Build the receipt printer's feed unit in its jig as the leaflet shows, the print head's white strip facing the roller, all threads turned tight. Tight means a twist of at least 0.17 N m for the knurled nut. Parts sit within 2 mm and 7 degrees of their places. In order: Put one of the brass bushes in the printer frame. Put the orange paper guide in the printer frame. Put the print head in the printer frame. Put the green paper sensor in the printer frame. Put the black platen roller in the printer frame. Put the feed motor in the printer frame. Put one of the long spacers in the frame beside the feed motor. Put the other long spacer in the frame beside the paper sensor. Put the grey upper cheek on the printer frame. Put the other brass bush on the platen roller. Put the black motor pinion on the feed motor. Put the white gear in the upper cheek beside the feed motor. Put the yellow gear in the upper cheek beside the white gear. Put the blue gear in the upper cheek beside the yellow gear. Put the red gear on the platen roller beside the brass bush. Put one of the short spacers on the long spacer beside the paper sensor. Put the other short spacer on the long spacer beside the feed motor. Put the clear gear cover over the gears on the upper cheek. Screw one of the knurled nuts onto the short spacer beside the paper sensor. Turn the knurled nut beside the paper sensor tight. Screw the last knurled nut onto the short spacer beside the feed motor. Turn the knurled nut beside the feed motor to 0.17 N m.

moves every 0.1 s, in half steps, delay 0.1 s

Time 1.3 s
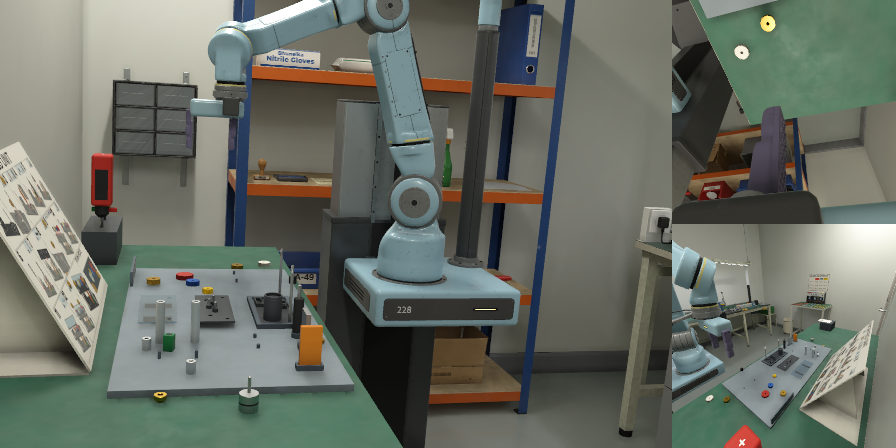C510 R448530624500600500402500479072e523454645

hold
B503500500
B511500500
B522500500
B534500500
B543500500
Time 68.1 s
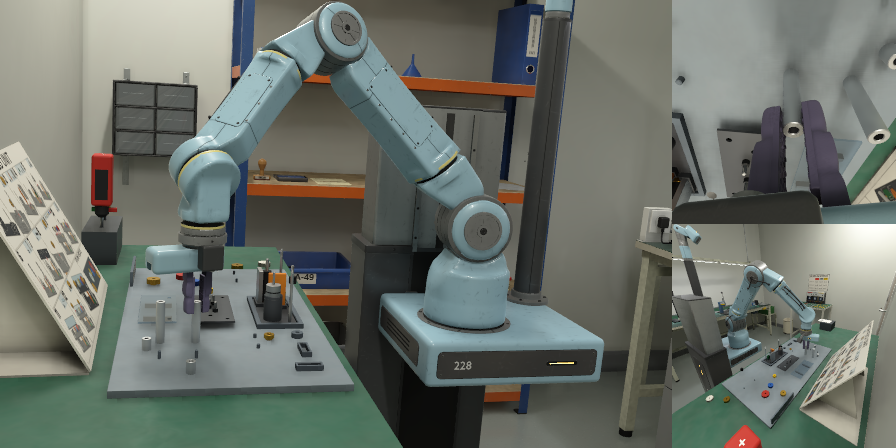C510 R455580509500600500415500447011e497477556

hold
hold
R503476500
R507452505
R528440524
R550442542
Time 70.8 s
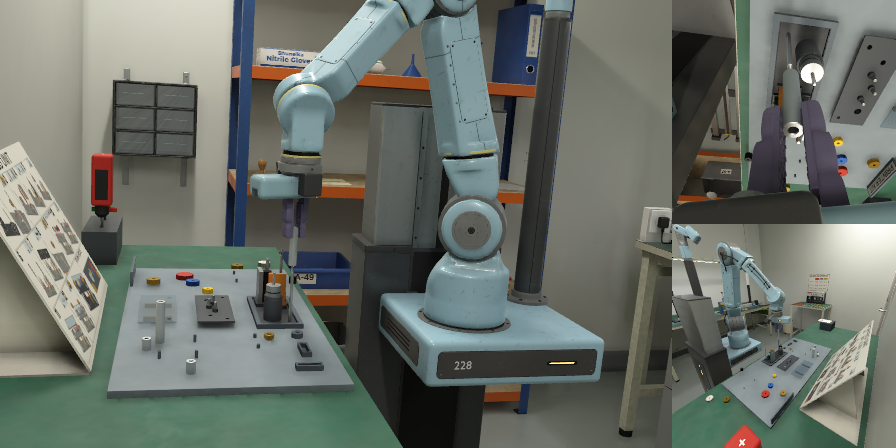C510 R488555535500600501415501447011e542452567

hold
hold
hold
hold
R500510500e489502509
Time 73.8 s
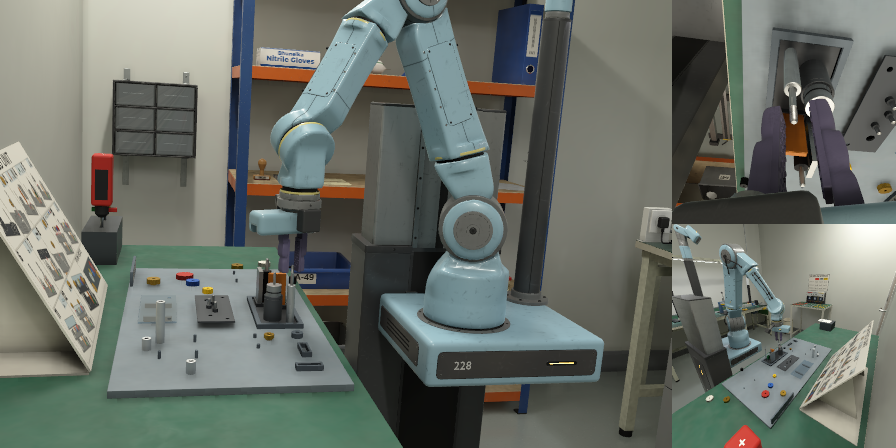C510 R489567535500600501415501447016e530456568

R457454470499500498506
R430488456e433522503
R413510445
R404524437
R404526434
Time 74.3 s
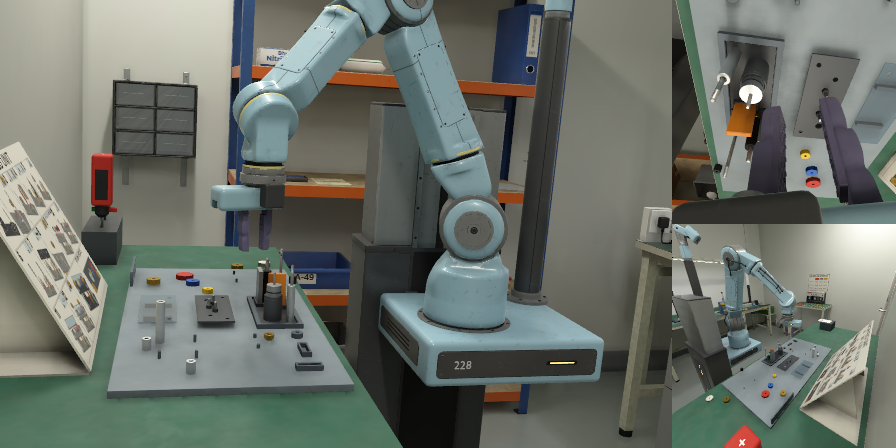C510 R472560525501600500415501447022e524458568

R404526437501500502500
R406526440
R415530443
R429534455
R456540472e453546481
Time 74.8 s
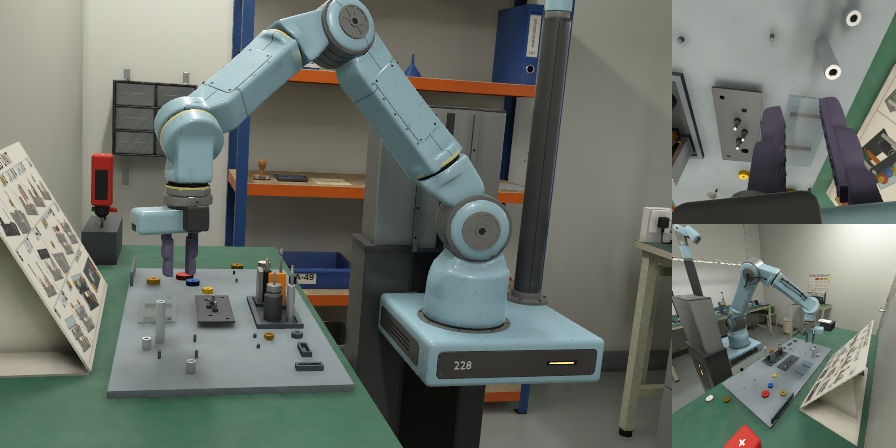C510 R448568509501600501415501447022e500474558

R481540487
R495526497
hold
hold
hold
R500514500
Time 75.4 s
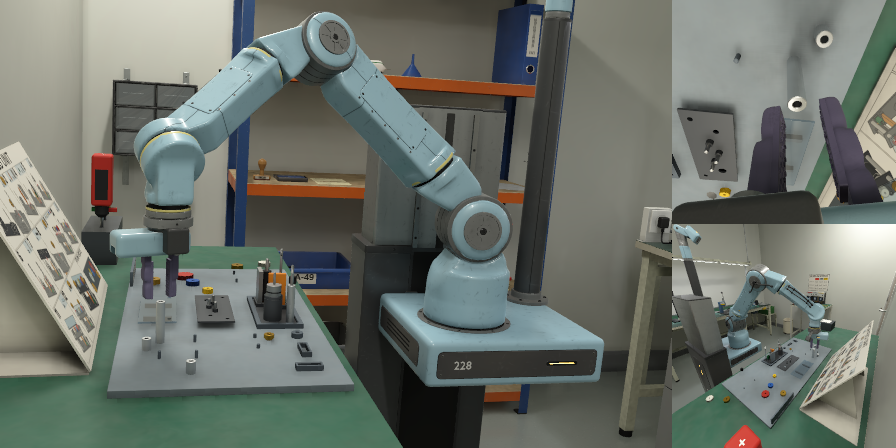C510 R443574506500600501415501447022e492481555

R500526500
R499524498
R500516500
R499512498
R497510500
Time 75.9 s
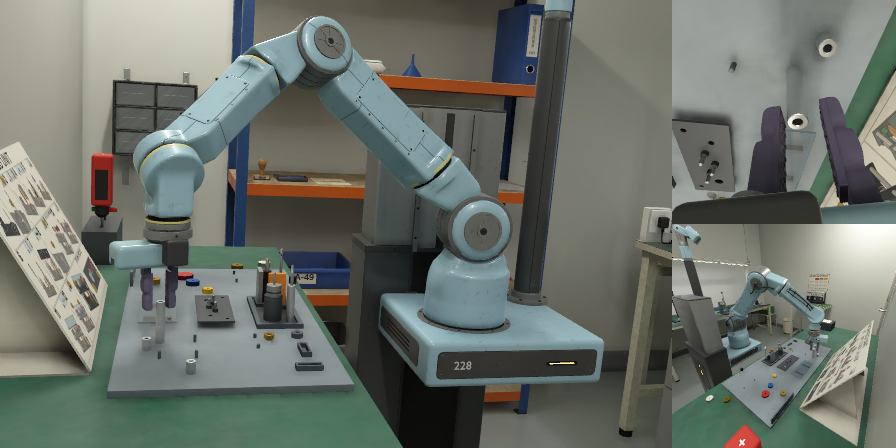C510 R443579506500600501415501447022e491483555

hold
hold
R500500500500500500484
hold
hold
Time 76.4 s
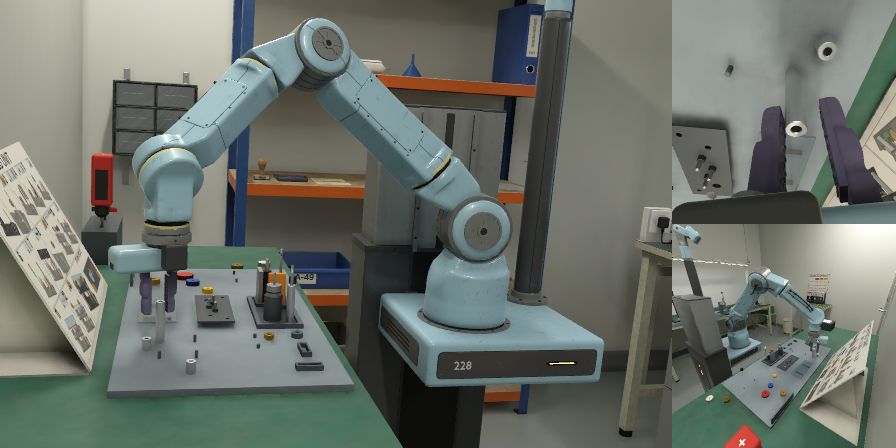C510 R443580506500600501415501447021e490484555

hold
hold
hold
hold
hold
R501478502500500500500
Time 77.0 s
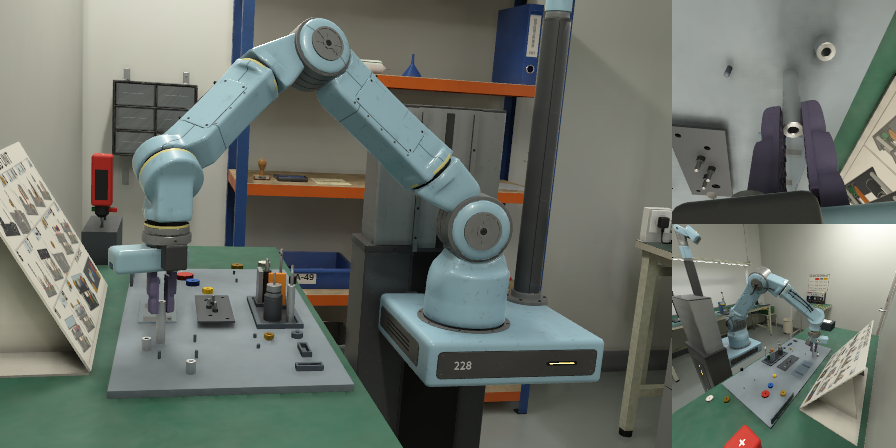C510 R443580506500600501415500447011e490484555

R505456506
R521448529500508500500
R537454555500514500500
R550458576500520500500
R558458587500522500500
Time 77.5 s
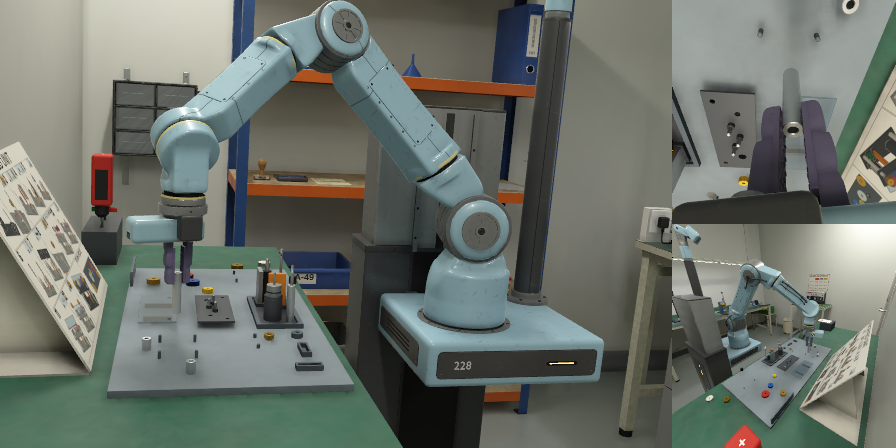C510 R449569514500600501412500453011e497476559

R564458593500524497500
R564458593500524497500
R562460594500524500500
R564458593500524500500
R565458594502526499500
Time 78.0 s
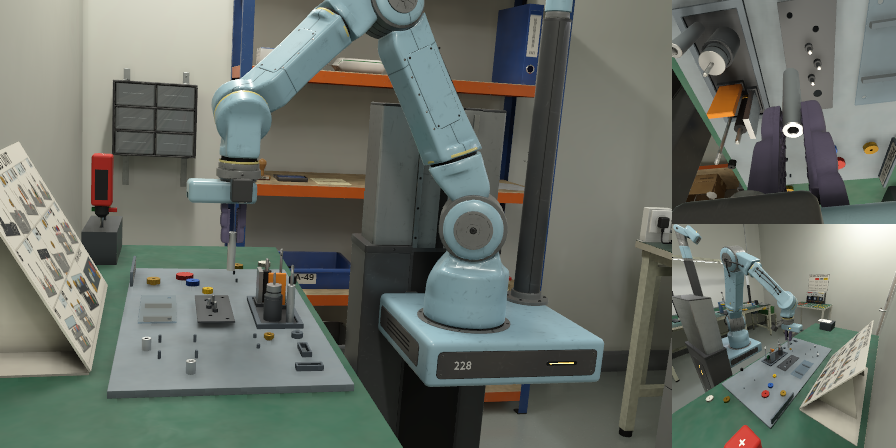C510 R466558539500600500404500474011e520460570

R562462594502524499500
R558470587500522500500
R551482575499520498500
R534502550500514497500
R516516529502508499500
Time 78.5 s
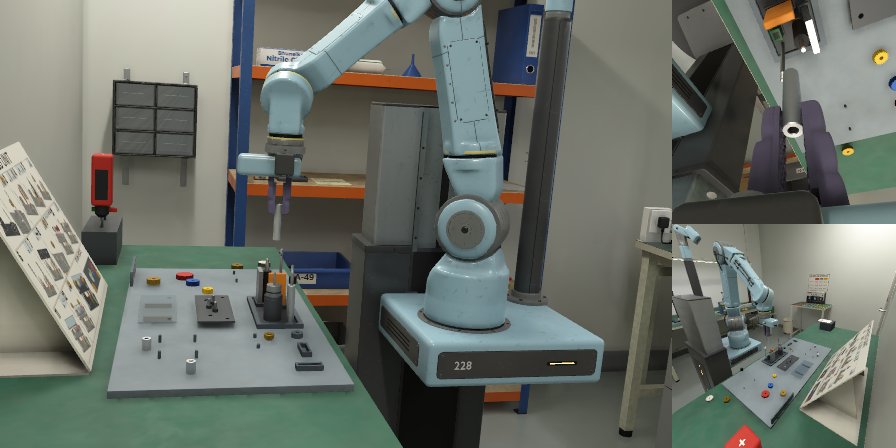C510 R482551561500600500400500494011e546452571

R505516512
hold
R500500500
hold
R500500500
R500504500
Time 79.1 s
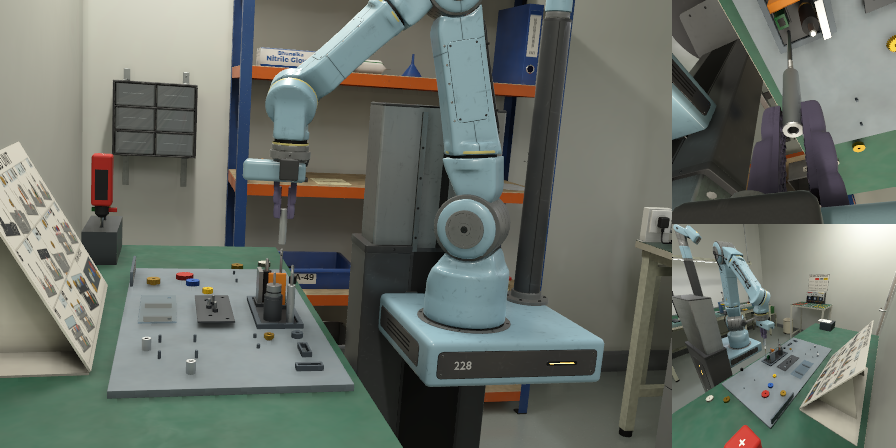C510 R483553563501600501400501496011e546451571

R500510500
R500512500
R500512500
R499510498
R499508498
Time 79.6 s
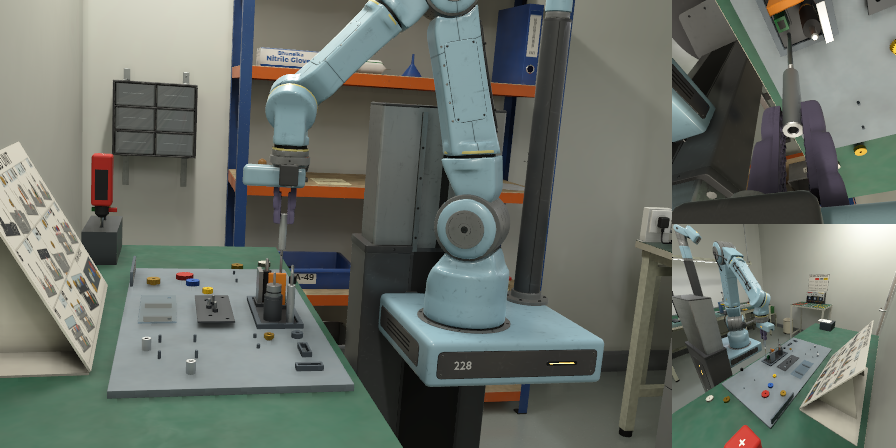C510 R483556563501600500400501496011e545452572

R500506500
hold
hold
R500500500
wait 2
R500512500
R500522500
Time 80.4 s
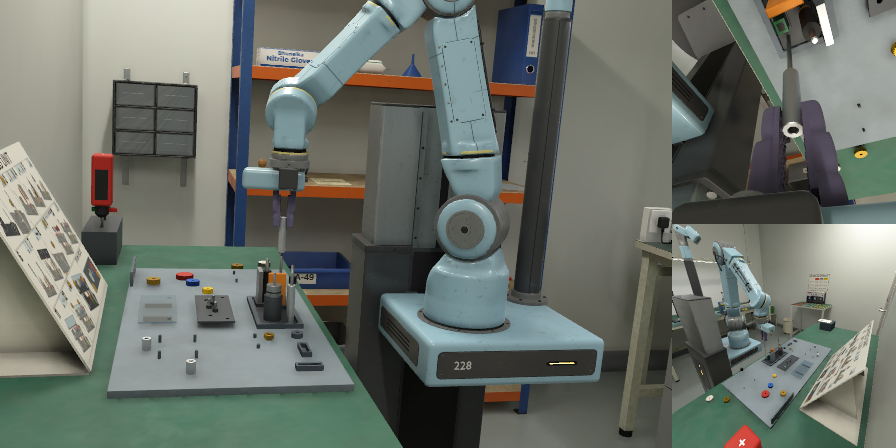C510 R483557563501600500400501496011e543452572

R500530500e474506516
R500538500
R500548500
R500558500
R500558500
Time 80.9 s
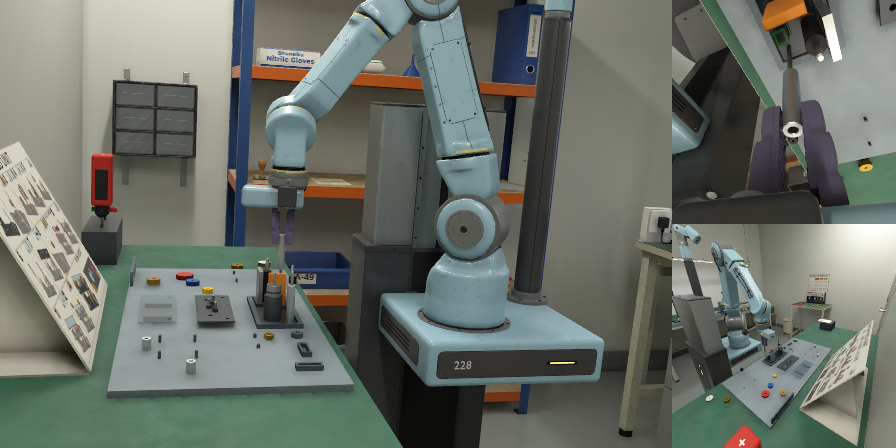C510 R483566563501600500400501496011e536454576

R500552500
R500538500
R500526500
R500514500
R500510500
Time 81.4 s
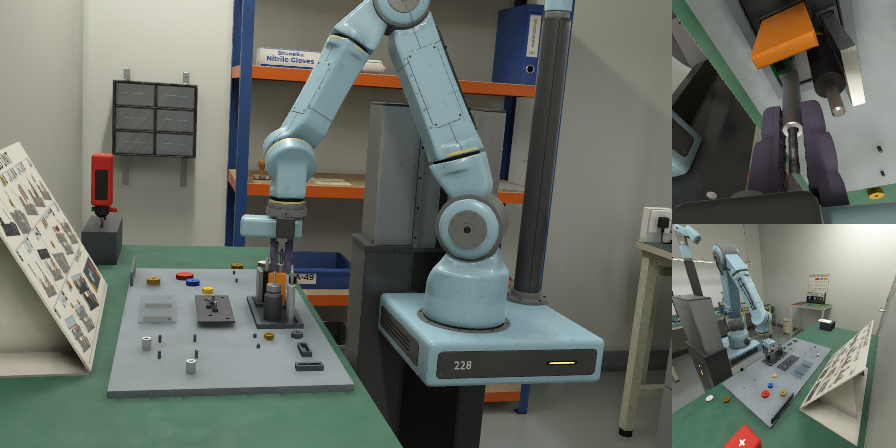C510 R483578563501600500400501496011e524458577

hold
hold
R500500500
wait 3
R500500500500500500510
R500500500500500500505
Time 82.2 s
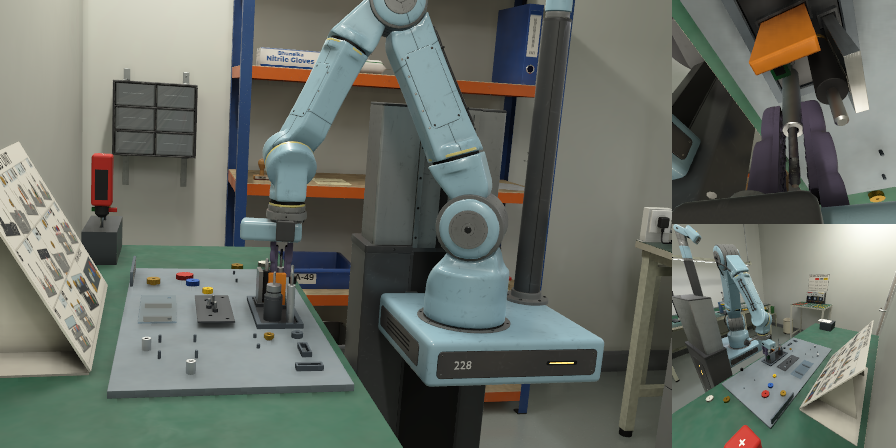C510 R483579563501600501400501496011e524459577

hold
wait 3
R503496500
R503476500
R500452500
R499426498
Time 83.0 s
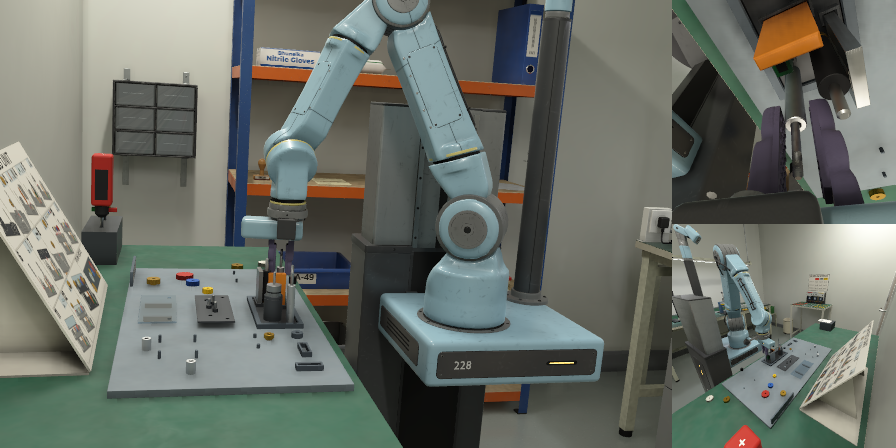C510 R483577563501600500400501496016e526458577

R496410495500498500500
R479424478500494500500
R456460456499488498540
R436512441499484498540
R431552435500484500540
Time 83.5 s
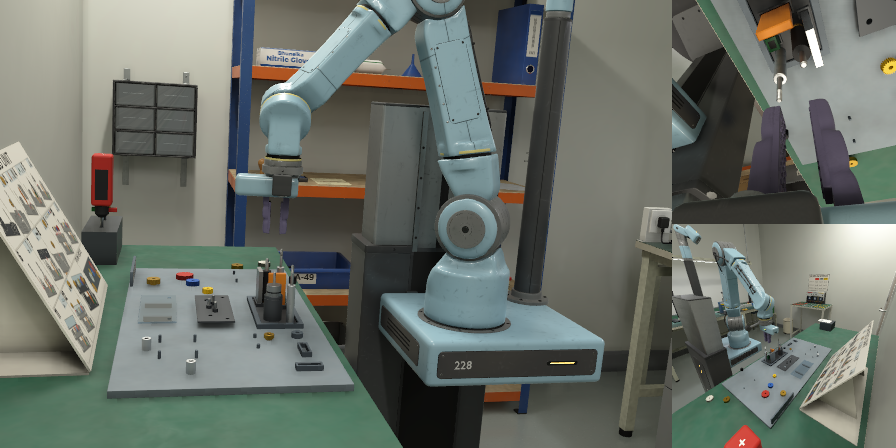C510 R478559559500600500400500491017e537454574

R438582440500484500540
R450596448500486500528e384556492
R469586466e411550490
R484566484498496501500
R496536495
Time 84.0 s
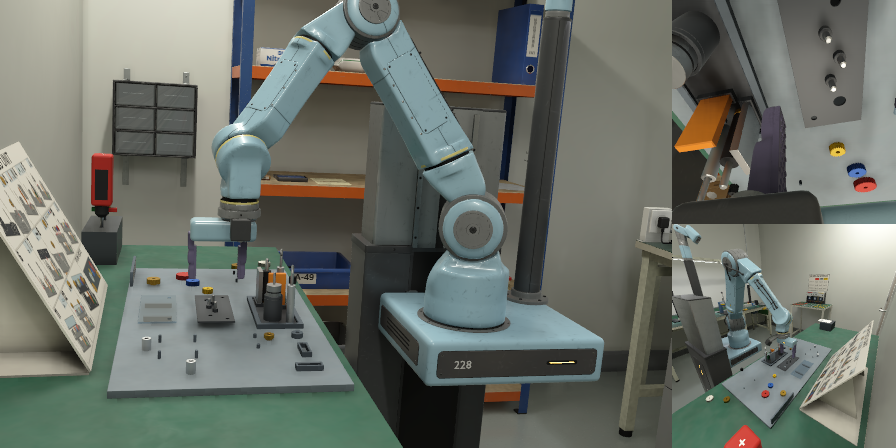C510 R464578545501600501402501479067e509466573

R500514500
R500502500501500502500
hold
hold
R500518500
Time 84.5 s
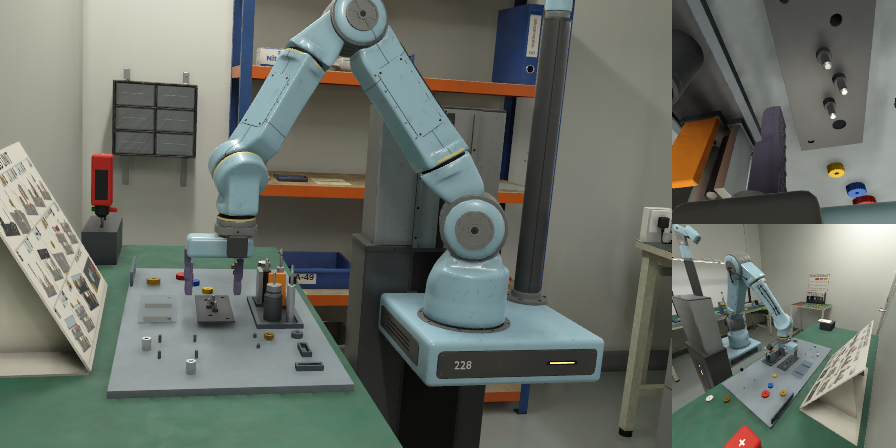C510 R463583544500600501402500478067e506468572

R500534500
R500534500
R500522500
R499514498
R497510500
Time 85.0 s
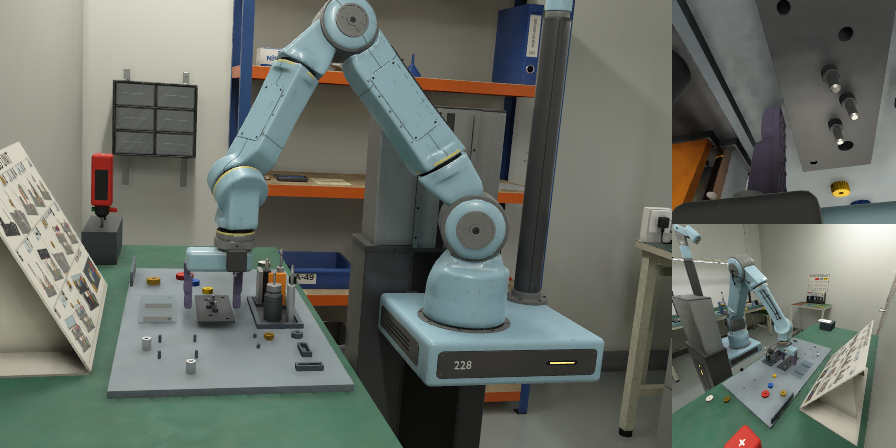C510 R463589544500600501402500478067e502471570

hold
R500502500
R500500500500500500481
R500500500
hold
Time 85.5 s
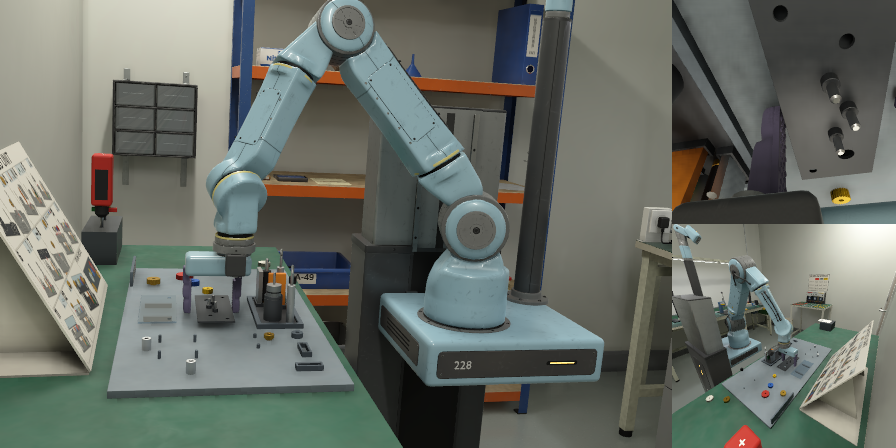C510 R463591544500600501402500478064e501472570

hold
hold
hold
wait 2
R506480501
R515456503
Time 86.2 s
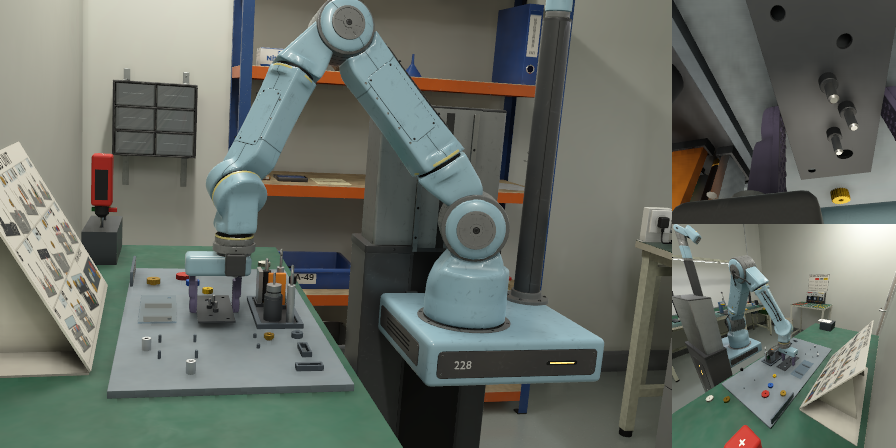C510 R463591544500600501402500478057e501472570

R533430509
R549418512
R561414514
R567418515
R570438515
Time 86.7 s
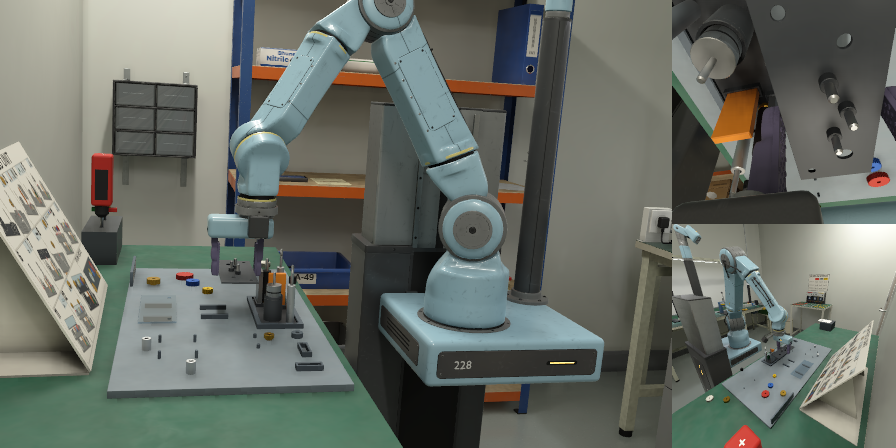C510 R473573546500600501402500478057e520460573

R565464513
R545492510
R525512505
R508514504
hold
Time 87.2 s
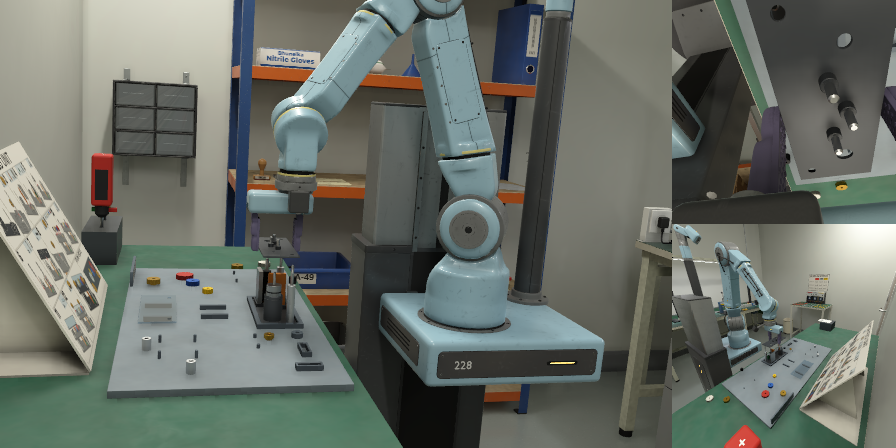C510 R487565549500600501402500478057e537453571

hold
R500500500
hold
R500504500
R500510500
R500512500
R499510498
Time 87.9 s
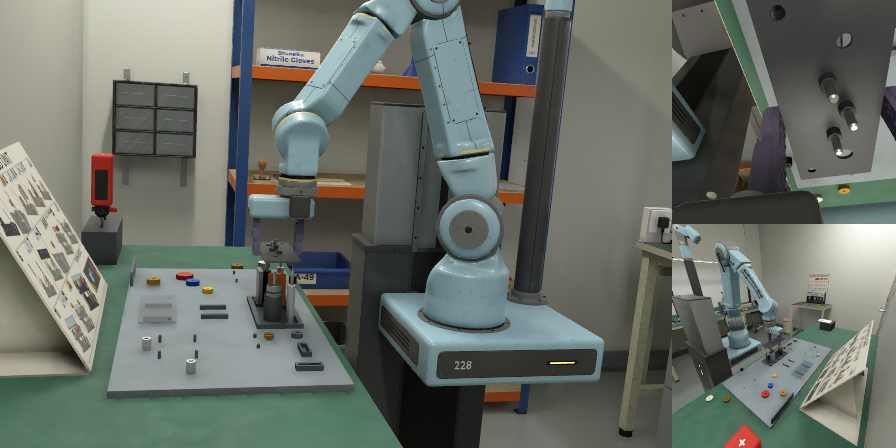C510 R487567549500600501402501478057e536454571

R499510498
R500510500
R501508502
R500510500
R500512500
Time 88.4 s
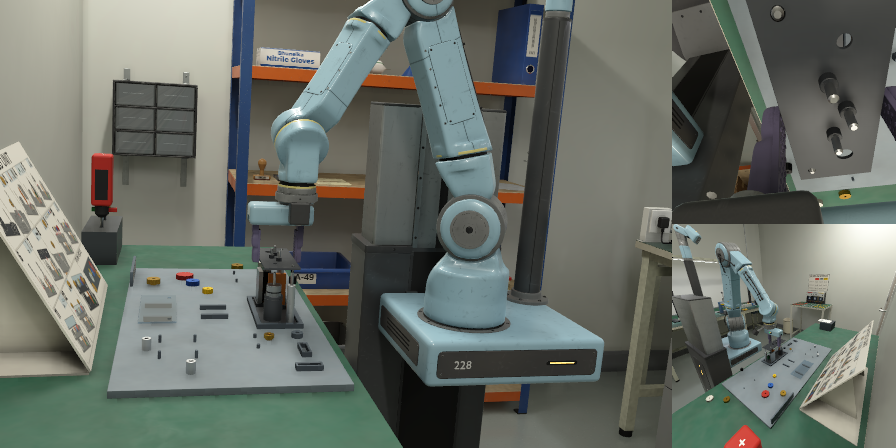C510 R487569549500600501402500478057e533455572

R500512500
R500510500
R500510500
R500510500
R500512500
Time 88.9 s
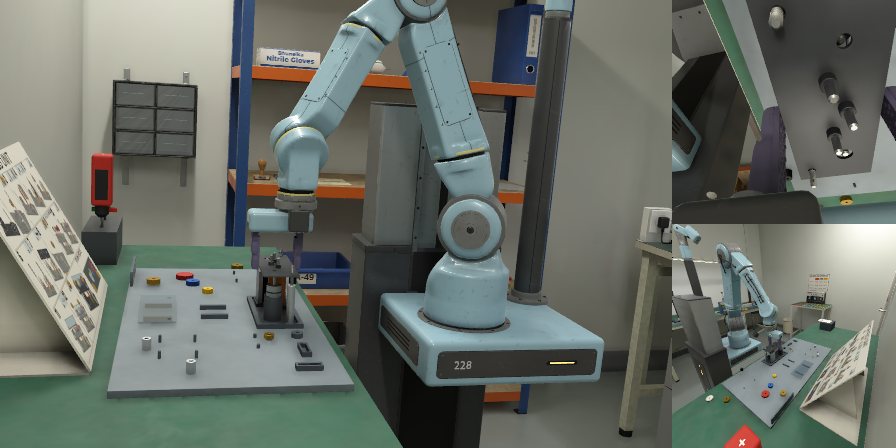C510 R487572549500600501402500478057e530456572

R500512500
R500510500
R500510500
R500510500
R500508500
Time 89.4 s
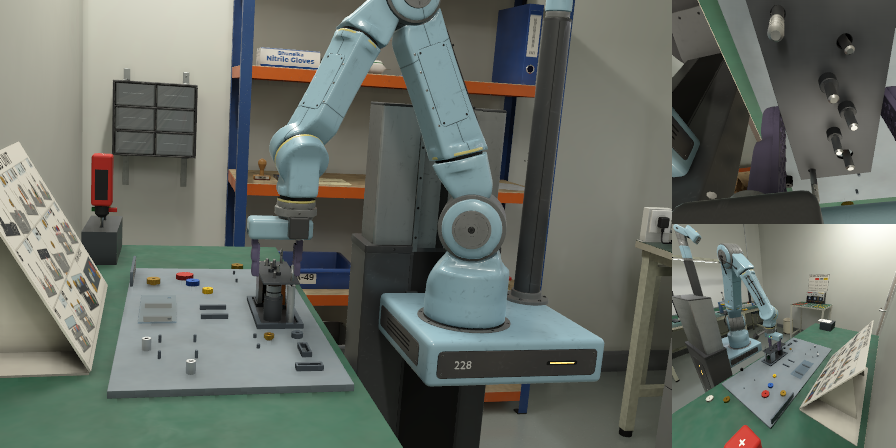C510 R487575549500600501402500478057e527457572

hold
hold
R500500500500500500500
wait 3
R500500500500500500510
R500500500500500500505
hold
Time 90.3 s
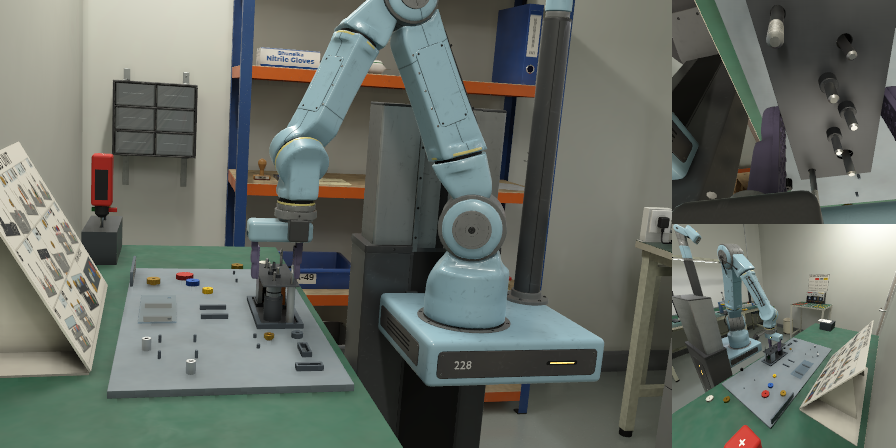C510 R487576549500600500402500478058e526457572

hold
hold
hold
R501496502
R501476502
R500452500
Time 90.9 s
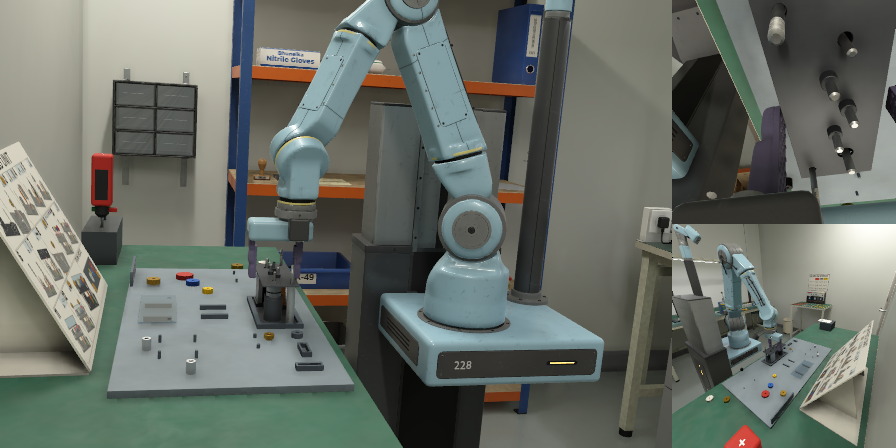C510 R487575549500600500402500478062e527457572

R499432493500498500500
R497420484500494500463
R493426454500478500500
R491444420500464500500
R488478406500458497500
